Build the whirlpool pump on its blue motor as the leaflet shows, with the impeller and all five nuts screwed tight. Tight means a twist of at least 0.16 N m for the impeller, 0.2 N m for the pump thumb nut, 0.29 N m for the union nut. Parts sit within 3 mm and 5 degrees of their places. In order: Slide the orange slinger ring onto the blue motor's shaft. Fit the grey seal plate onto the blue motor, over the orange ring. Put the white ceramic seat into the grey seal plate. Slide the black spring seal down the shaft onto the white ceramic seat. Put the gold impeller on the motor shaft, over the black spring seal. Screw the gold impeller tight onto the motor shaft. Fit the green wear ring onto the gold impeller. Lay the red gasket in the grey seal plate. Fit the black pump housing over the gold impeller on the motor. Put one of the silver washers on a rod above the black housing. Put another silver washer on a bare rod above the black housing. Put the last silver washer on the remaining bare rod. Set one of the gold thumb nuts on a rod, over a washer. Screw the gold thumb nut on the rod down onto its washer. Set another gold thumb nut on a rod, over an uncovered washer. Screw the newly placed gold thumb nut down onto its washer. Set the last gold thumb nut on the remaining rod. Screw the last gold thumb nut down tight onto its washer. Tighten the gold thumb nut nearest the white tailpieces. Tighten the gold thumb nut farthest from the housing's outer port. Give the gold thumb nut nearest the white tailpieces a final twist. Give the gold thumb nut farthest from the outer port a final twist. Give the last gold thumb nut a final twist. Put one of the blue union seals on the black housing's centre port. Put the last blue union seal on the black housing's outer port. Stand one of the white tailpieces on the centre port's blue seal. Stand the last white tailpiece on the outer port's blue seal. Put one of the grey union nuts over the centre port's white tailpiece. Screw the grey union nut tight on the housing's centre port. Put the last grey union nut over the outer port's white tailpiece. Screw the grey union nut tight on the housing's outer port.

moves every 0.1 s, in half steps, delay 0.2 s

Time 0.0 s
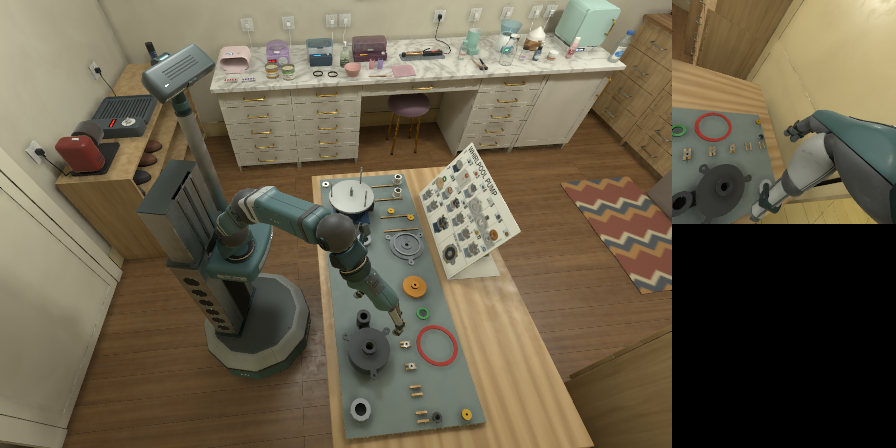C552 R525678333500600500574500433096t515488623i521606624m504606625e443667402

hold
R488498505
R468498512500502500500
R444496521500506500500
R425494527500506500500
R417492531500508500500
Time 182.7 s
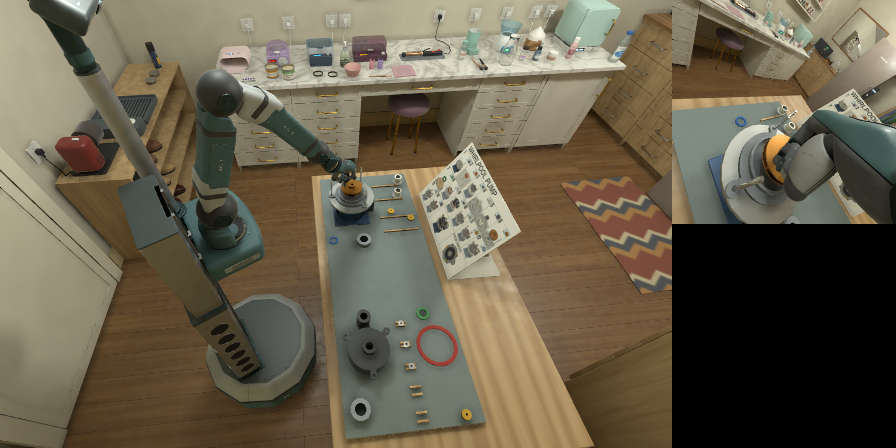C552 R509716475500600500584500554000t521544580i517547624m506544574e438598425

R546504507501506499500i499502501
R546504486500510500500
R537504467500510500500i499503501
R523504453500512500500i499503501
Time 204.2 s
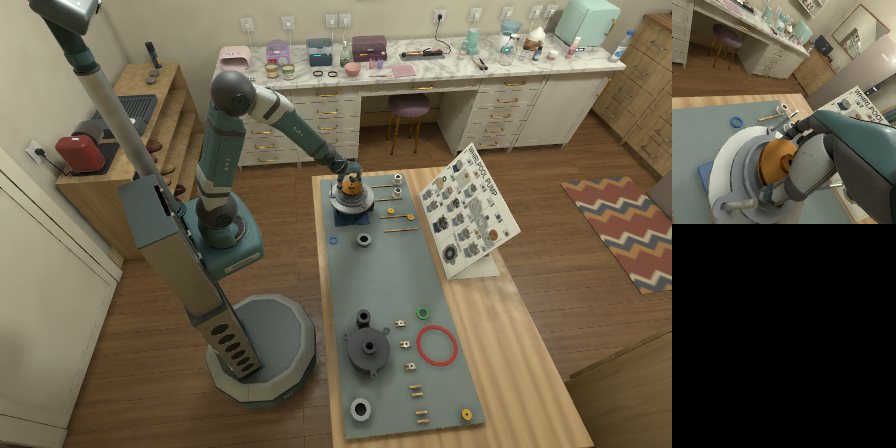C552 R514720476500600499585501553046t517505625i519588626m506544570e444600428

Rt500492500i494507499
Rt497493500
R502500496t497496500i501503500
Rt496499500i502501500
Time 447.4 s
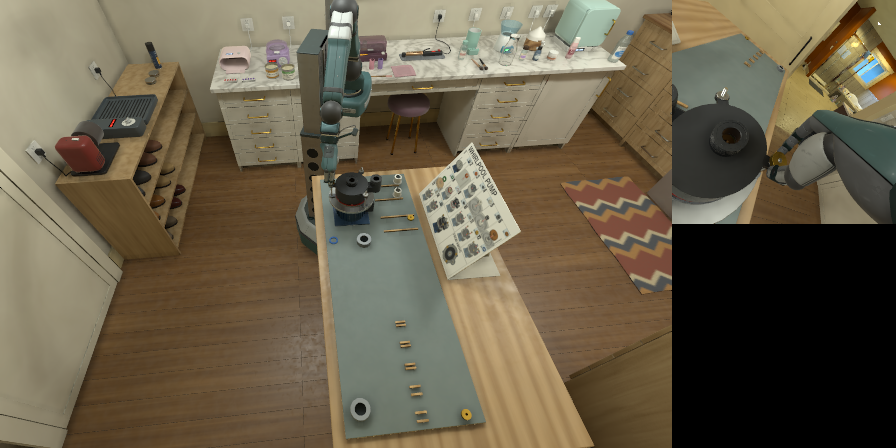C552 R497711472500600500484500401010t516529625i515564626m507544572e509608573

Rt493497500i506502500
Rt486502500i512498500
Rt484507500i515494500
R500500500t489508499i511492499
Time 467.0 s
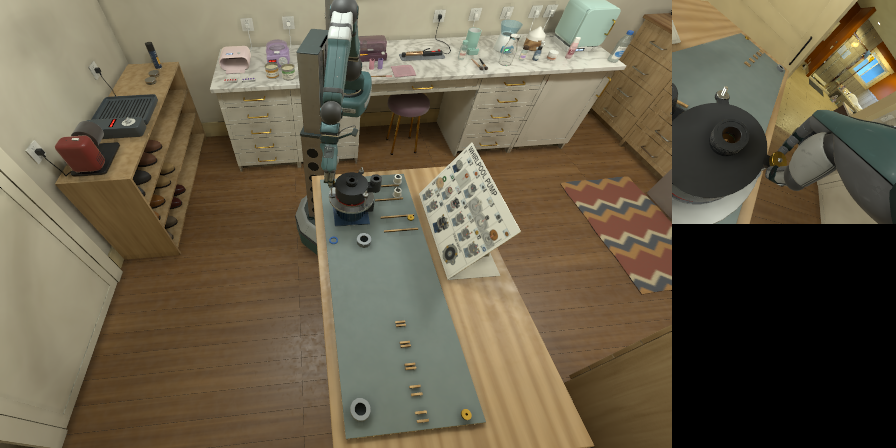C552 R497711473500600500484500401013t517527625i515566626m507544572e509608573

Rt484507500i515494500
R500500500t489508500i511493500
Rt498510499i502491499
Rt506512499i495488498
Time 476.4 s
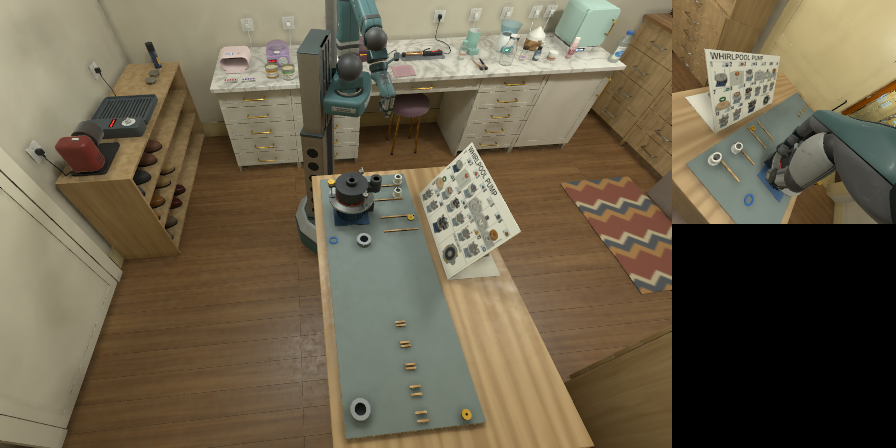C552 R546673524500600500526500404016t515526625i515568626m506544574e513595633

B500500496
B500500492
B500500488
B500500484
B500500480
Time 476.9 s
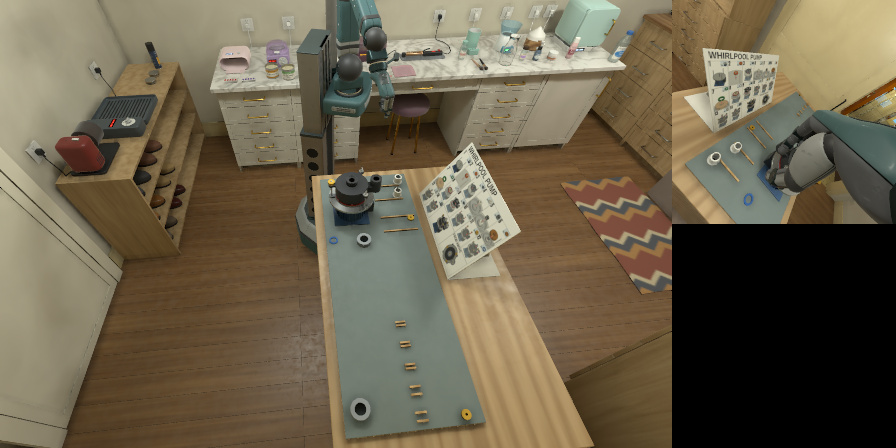C552 R545673524500600500525500403016t515526625i515568626m506544574e513595633

B500500476
R499500499 B500500472
B500500468
B500500465
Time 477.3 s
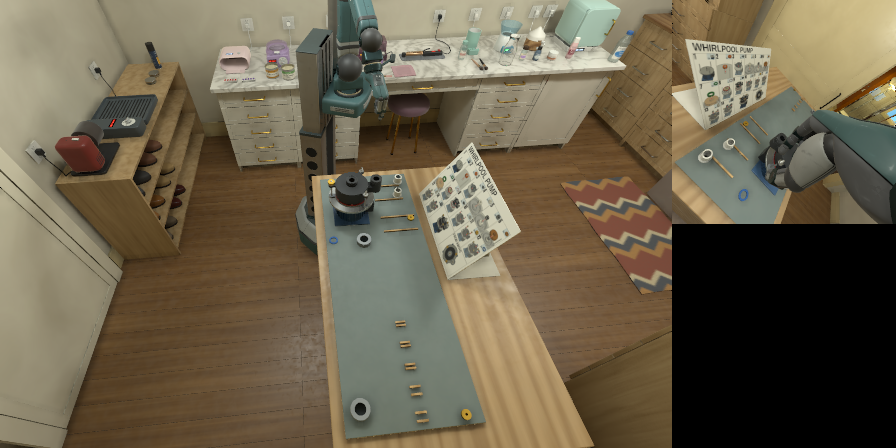C552 R539673522500600500520500402016t515526625i515568626m506544574e514595632

B500500461
R499500501 B500500457
B500500454
B500500451
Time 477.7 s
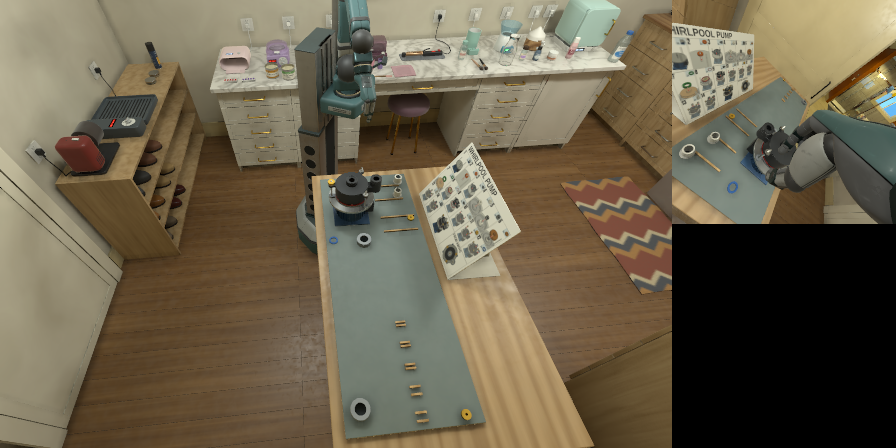C552 R528673518500600500509500400016t515526625i515568626m506544574e514595630

B500500447
B500500444
B500500442
B500500438
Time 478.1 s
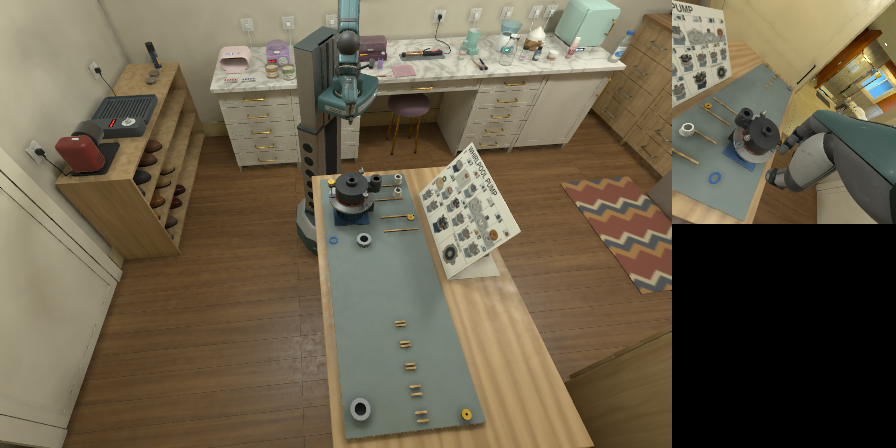C552 R514673516500600500496500400016t515526625i515568626m506544574e515595629

B500500435
B500500432
B500500430
B500500428
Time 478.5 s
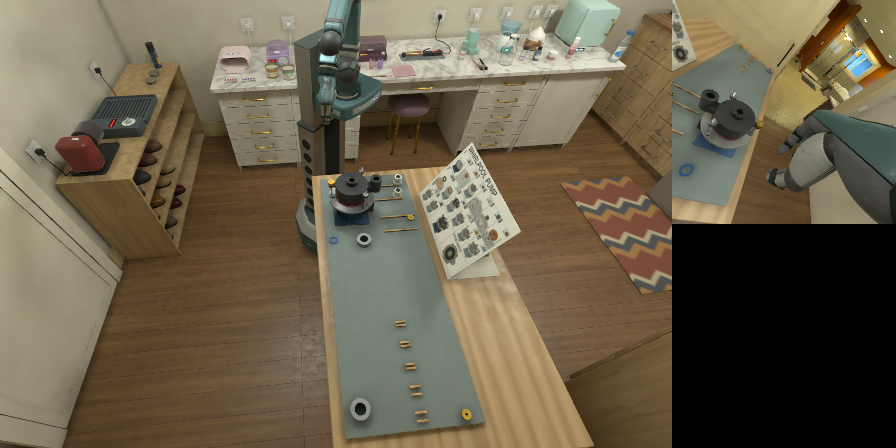C552 R492673515500600500476500403016t515526625i515568626m506544574e516595626

R497500500 B500500426
B500500424
B500500422
B500500420
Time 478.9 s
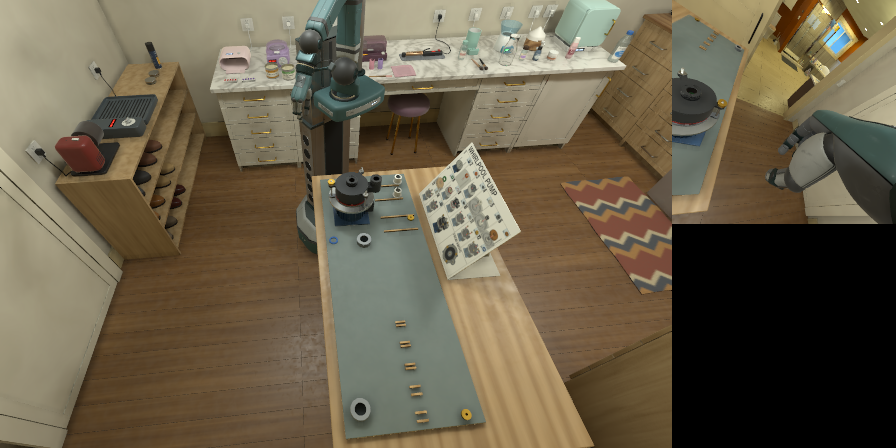C552 R469673520500600500455500411016t515526625i515568626m506544574e516595623

B500500418
B500500417
B500500416
B500500415
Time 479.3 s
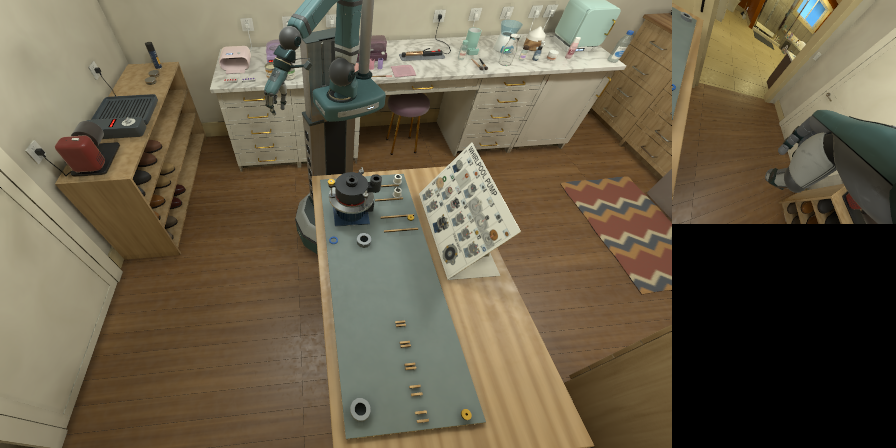C552 R448673529500600500437500422016t515526625i515568626m506544574e516595619

B500500414
B500500413
B500500413
B500500412
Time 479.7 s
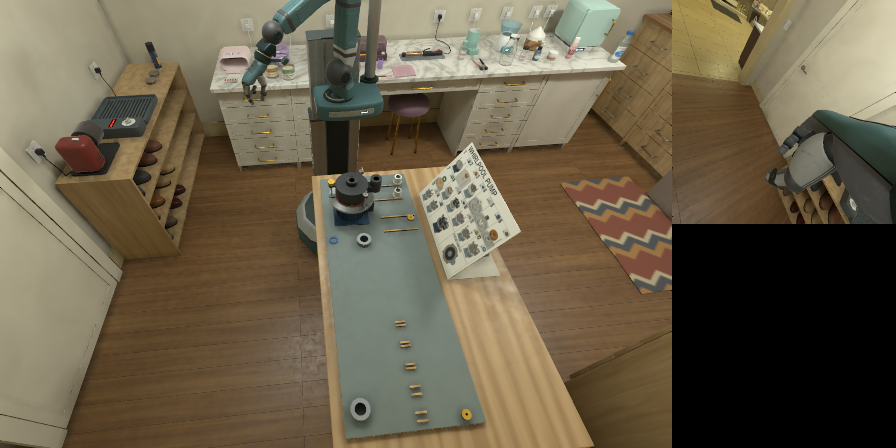C552 R425673546500600500419500441016t515526625i515568626m506544574e514595616

B500500412
B500500412
B500500413
B500500414
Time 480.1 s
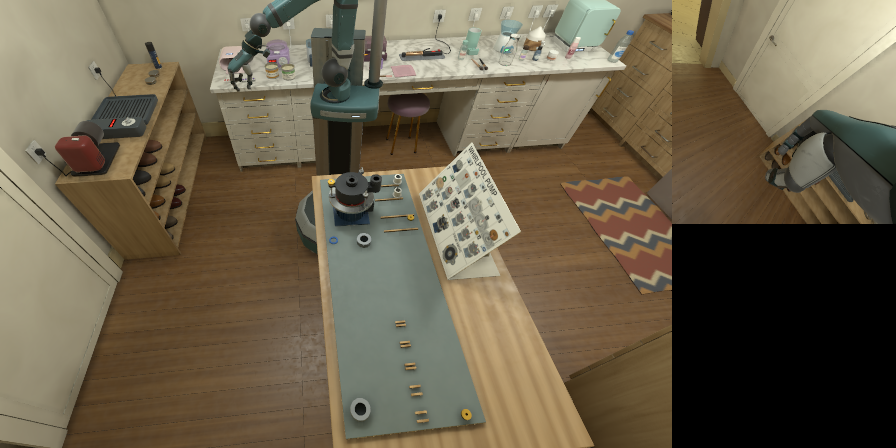C552 R408673569500600500407500464016t515526625i515568626m506544574e512595612

B500500414
B500500414
B500500416
B500500417
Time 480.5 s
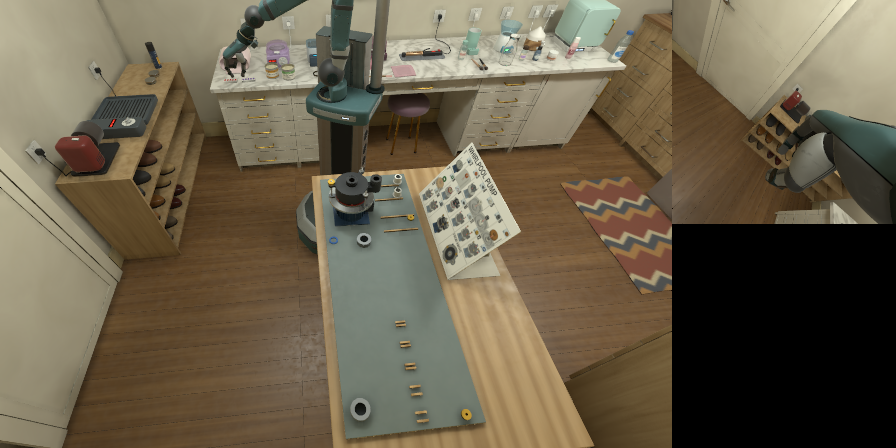C552 R396673599500600500400500493016t515526625i515568626m506544574e509595610

B500500419
B500500420
B500500423
B500500425
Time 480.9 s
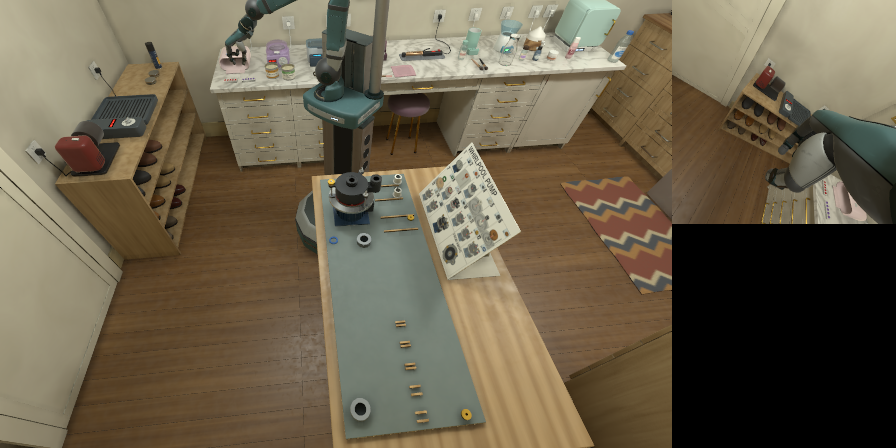C552 R394673626500600500402500518016t515526625i515568626m506544574e505595609

B500500426
B500500428
B500500431
R500500500 B500500434
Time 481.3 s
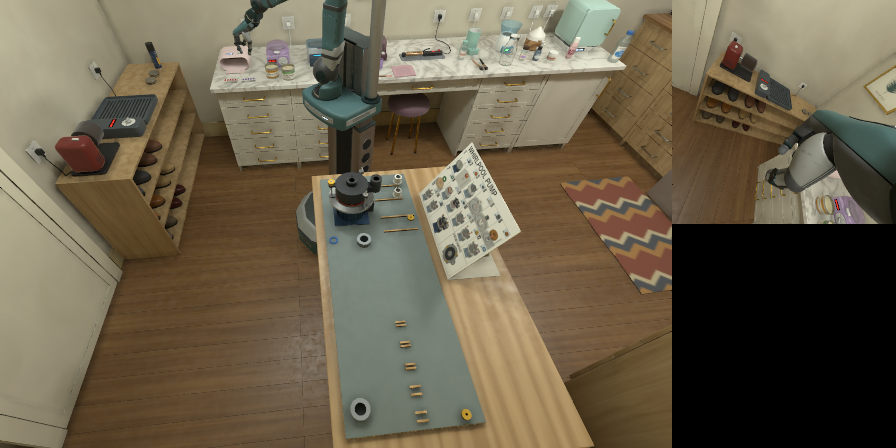C552 R397673651500600500409500541016t515526625i515568626m506544574e502595608

B500500436
B500500439
B500500443
B500500446
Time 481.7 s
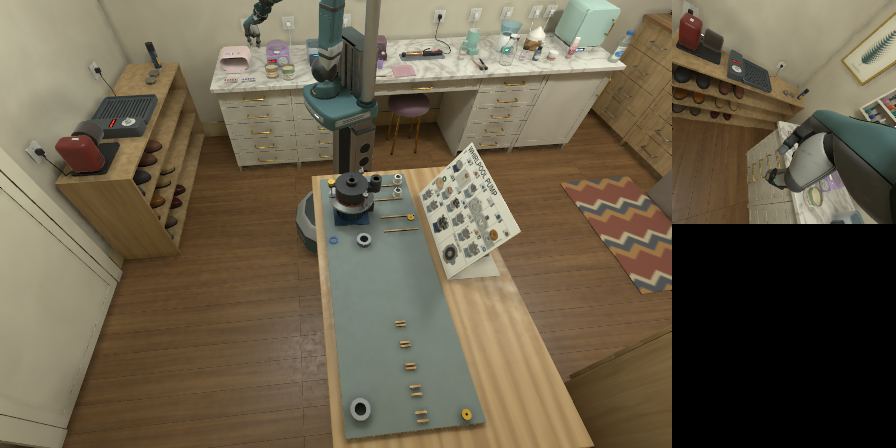C552 R405673672500600500419500558016t515526625i515568626m506544574e499595609

B500500449
B500500452
B500500456
B500500459
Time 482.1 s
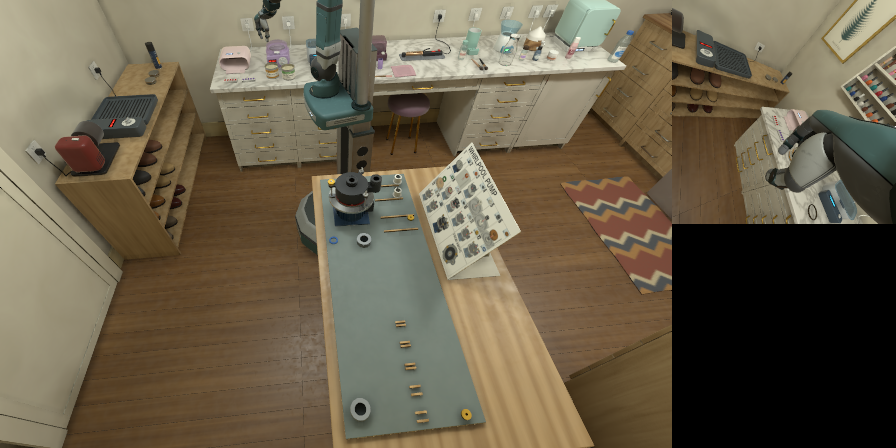C552 R415673687500600500430500571016t515526625i515568626m506544574e497595609

R500500500 B500500462
B500500466
B500500470
B500500474
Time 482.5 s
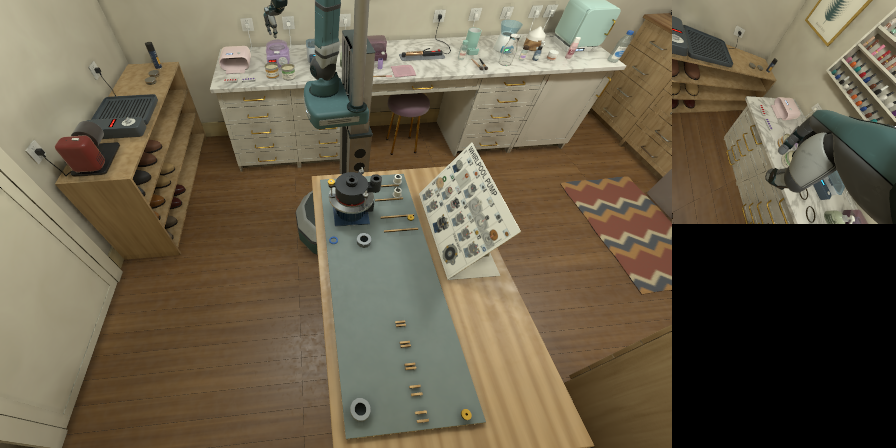C552 R422673697500600500438500579016t515526625i515568626m506544574e495595610

B500500478
B500500482
R499500499 B500500486
B500500490
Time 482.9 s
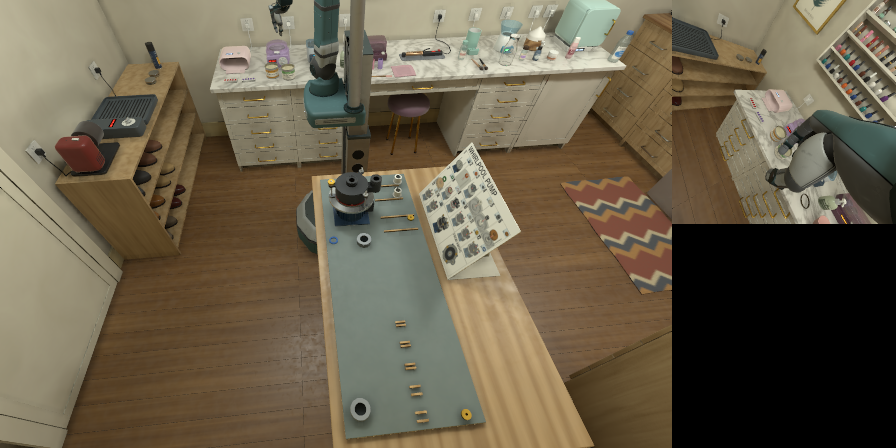C552 R429673703500600500445500584016t515526625i515568626m506544574e494595611

B500500494
B502500498
B511500500
B525500501
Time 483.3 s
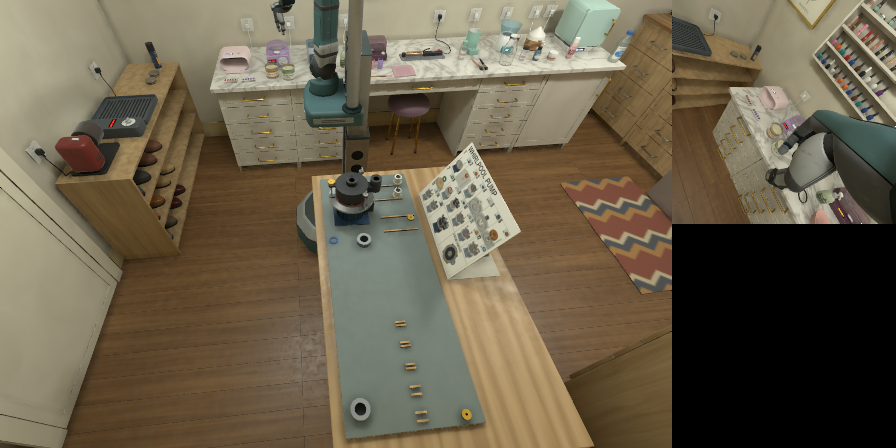C552 R432673706500600500449500586016t515526625i515568626m506544574e494595611

B540500501
B548500501
B550500500
B544500500
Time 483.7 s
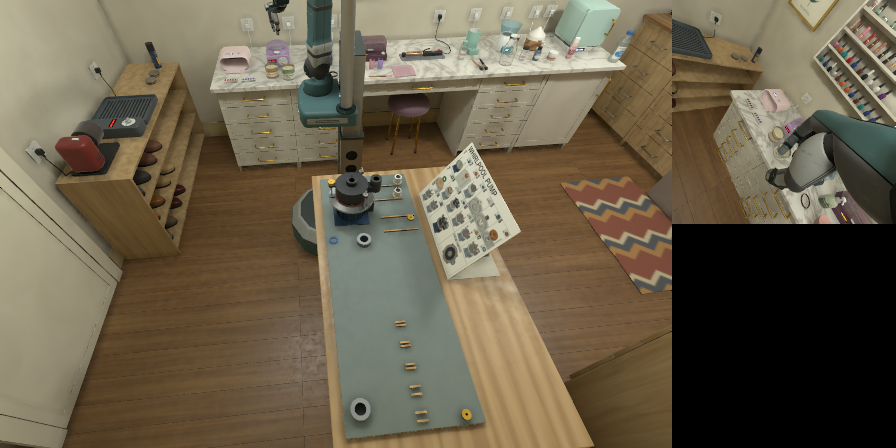C552 R426673706500600500449500586016t515526625i515568626m506544574e484595610

B532500500
B515500501
B505500503
B504500507
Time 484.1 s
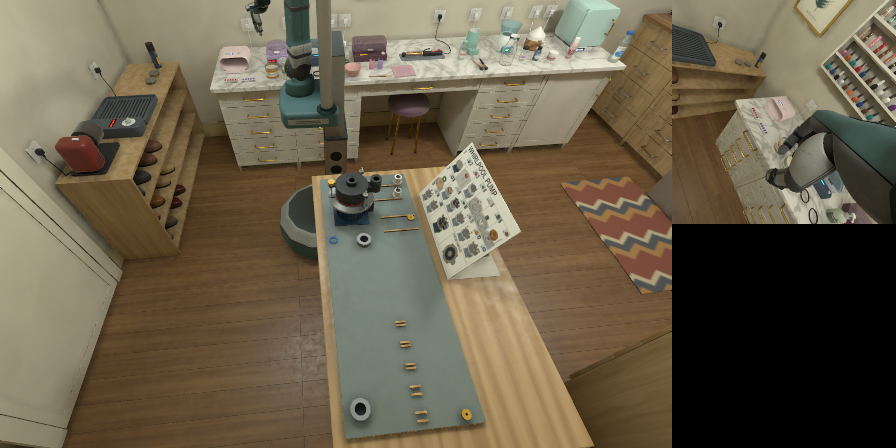C552 R403674704500600500449500586016t515526625i515568626m506544574e465595609

B509500514
B514500521
R497500500 B518501528
B521501534
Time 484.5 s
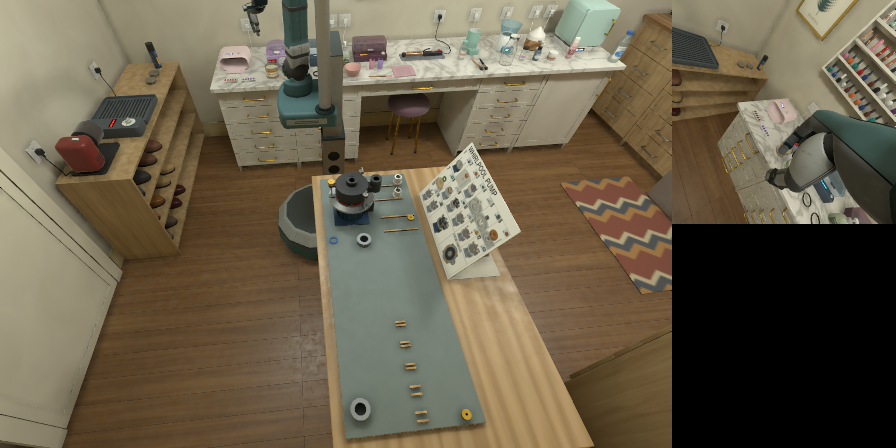C552 R399673703500600500447500585016t515526625i515568626m506544574e462595609

B525501538
B529501544
B533502550
R499500499 B536502556
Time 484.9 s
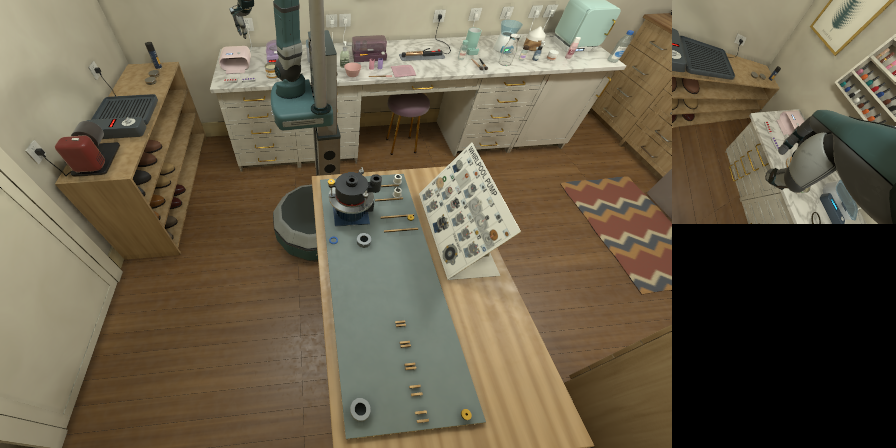C552 R382673694500600500439500579016t515526625i515568626m506544574e454595607

B539502559
B542503564
R499500499 B544503568
B546503570
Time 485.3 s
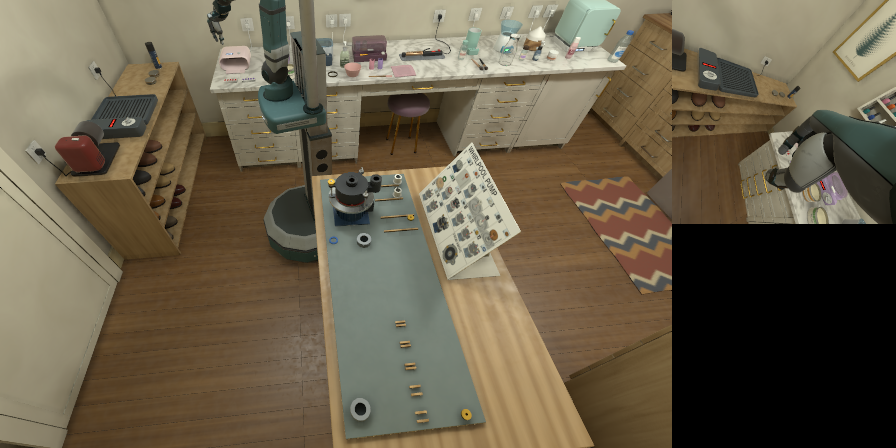C552 R356673676500600500426500568016t515526625i515568626m506544574e442595602

B549503574
B551504578
B552504580
B553504581
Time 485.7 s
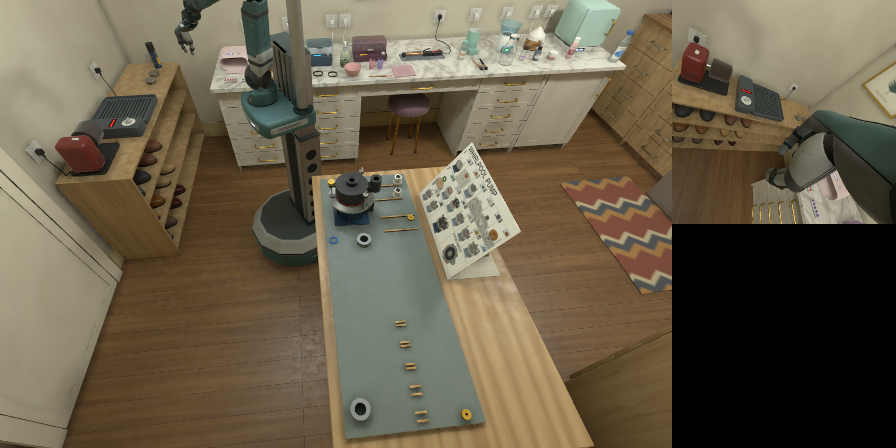C552 R330673651500600500415500553016t515526625i515568626m506544574e427595593

B554504582
B555505584
B555505584
B554505582
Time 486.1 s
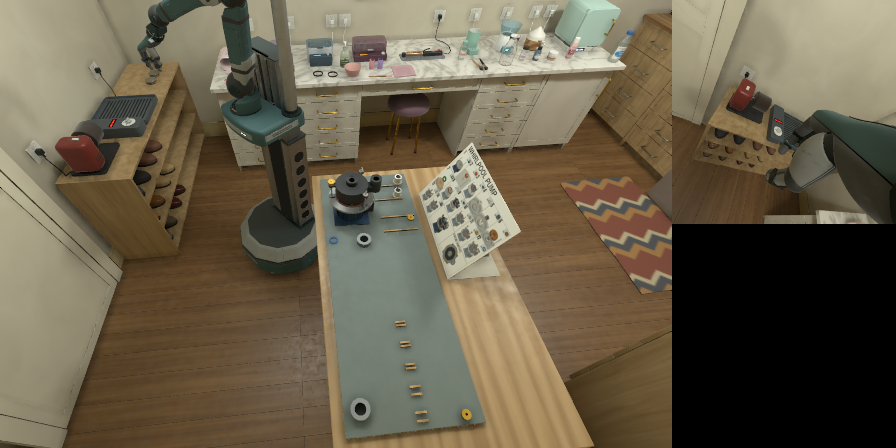C552 R302673605500600500404500527016t515526625i515568626m506544574e412595578

B554505581
B553505580
B552504578
B550504576
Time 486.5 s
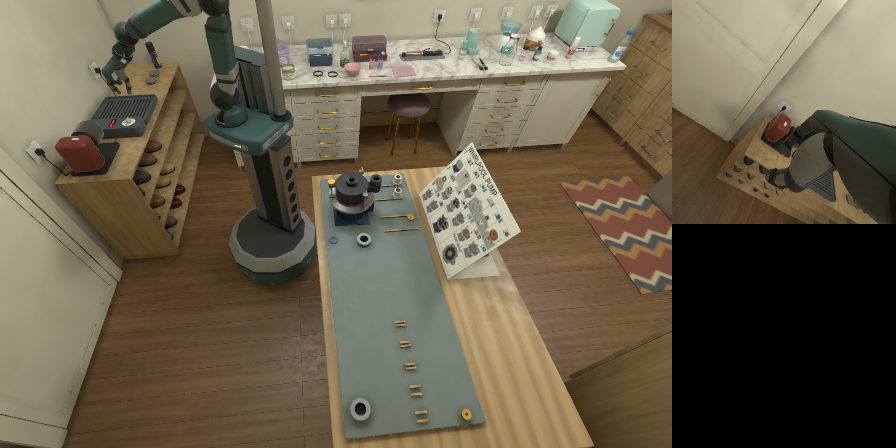C552 R288673557500600500400500501016t515526625i515568626m506544574e402595560

B549504575
B547504571
B545504567
B542504563
